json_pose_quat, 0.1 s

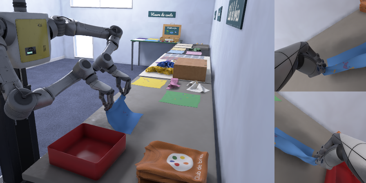R 568 -22 133, 9 0 -100, 100 -1 9, 0, tips 17 42 134, 26 53 135, 4 53 136, -11 51 132. L 568 204 133, 8 0 -100, -96 -25 -8, 0, tips 17 -41 135, 26 -53 135, 9 -55 137, -11 -52 131. Base. Camera 1042 -972 586, -30 90 -33, 95 32 3
{"right": {"position": [0.568, -0.022, 0.133], "rotation": [0.031, 0.711, 0.702, 0.034], "gripper": 0.000, "thumb": [0.017, 0.042, 0.134], "index": [0.026, 0.053, 0.135], "middle": [0.004, 0.053, 0.136], "ring": [-0.011, 0.051, 0.132]}, "left": {"position": [0.568, 0.204, 0.133], "rotation": [0.026, -0.790, 0.611, -0.033], "gripper": 0.000, "thumb": [0.017, -0.041, 0.135], "index": [0.026, -0.053, 0.135], "middle": [0.009, -0.055, 0.137], "ring": [-0.011, -0.052, 0.131]}, "base": [0.000, 0.000, 0.000]}

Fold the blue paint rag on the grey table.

{"right": {"position": [0.556, -0.021, 0.125], "rotation": [0.030, 0.711, 0.702, 0.033], "thumb": [0.021, 0.074, 0.119], "index": [0.020, 0.035, 0.126], "middle": [0.005, 0.043, 0.130], "ring": [-0.011, 0.052, 0.132]}, "left": {"position": [0.554, 0.204, 0.125], "rotation": [0.026, -0.790, 0.611, -0.032], "thumb": [0.021, -0.076, 0.118], "index": [0.019, -0.034, 0.126], "middle": [0.006, -0.042, 0.130]}}
